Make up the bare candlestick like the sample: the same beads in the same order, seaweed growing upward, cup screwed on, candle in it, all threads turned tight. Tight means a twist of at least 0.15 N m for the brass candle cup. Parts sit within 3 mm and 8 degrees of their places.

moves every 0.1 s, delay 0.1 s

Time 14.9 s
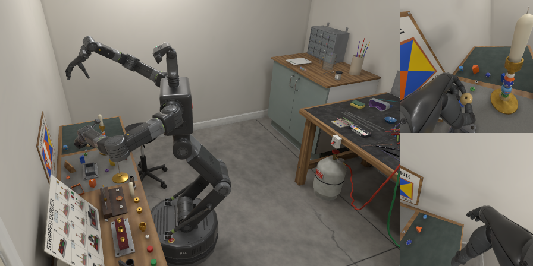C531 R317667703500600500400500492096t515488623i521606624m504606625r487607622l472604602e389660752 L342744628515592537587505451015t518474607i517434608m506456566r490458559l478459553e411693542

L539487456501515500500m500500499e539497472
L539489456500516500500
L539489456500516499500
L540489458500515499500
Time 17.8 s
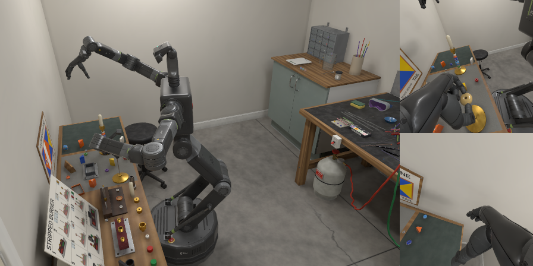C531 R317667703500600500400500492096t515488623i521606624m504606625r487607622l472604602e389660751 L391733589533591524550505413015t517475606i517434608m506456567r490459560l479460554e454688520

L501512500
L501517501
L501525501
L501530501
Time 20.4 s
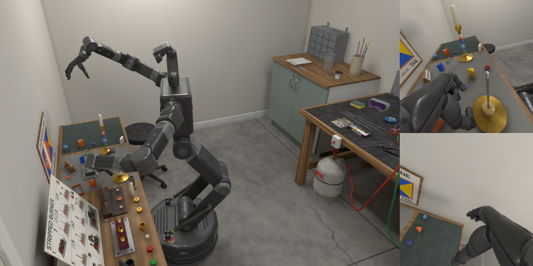C531 R317667703500600500400500492096t515488623i521606624m504606625r487607622l472604602e389660751 L376758590530592526556505417026t516482606i516425608m506457571r490459562l479460556e442697524

L460482537499490502500m500500502l500500502
L461486539499490501500r500500502
L461489540499491501500m500500501
L462492541499491502500l500501501
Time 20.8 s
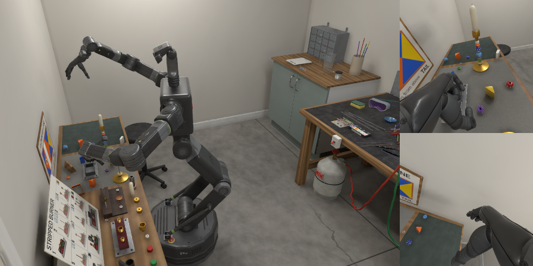C531 R317667703500600500400500492096t515488623i521606624m504606625r487607622l472604602e389660751 L360752605525593528567505426026t516482606i516425608m506457574r490459564l478460558e428696530

L462496542499491502500r500501501
L463499543499491502500e462497529
L463504543499490502500l501500501e462497533
L464509542499490502500r500500501e465500535
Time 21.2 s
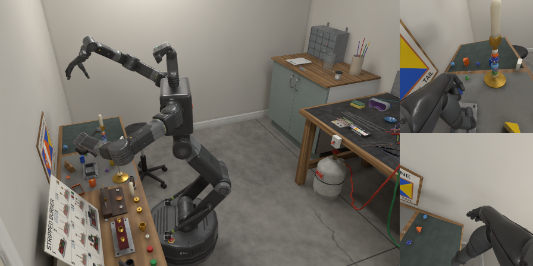C531 R317667703500600500400500492096t515488623i521606624m504606625r487607622l472604602e389660751 L345751621521593530575505434026t516481606i516425608m506457574r490459565l478461559e414696540

L465514541499490502500e467503538
L468520538498490502500
L472524533498491502500
L479523525499492501500
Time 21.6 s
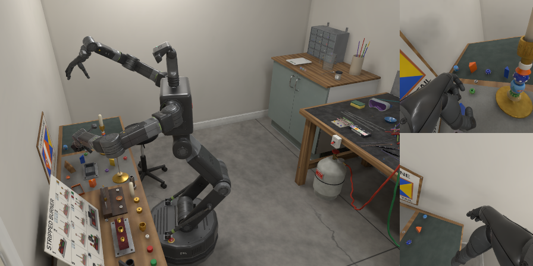C531 R317667703500600500400500492096t515488623i521606624m504606625r487607622l472604602e389660752 L331757637515594530583505444026t516481606i516425608m506457574r490459566l479461560e401696554

L487518516499494501500
L494509507
hold
L500500499
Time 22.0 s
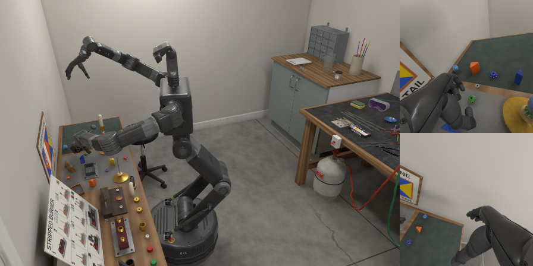C531 R317667704500600500400500492096t515488623i521606624m504606625r487607622l472604602e390660752 L326763643513594530586505449026t516481606i516425608m506457574r490459566l479461560e396699564

hold
hold
L500505505t501495500i501505500
L499512509
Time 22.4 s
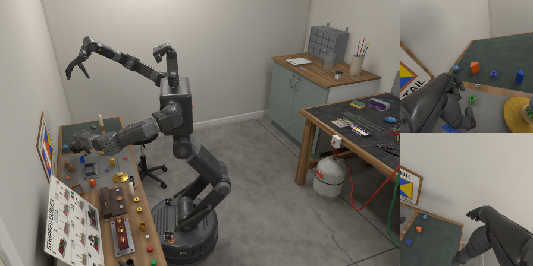C531 R317667704500600500400500492096t515488623i521606624m504606625r487607622l472604602e390660752 L326764643512595530586505450026t516481606i516425608m506457574r490459566l479461560e395699564

L499518510i500505500
L499519507
L500517504
L501513501t500499500e500507505
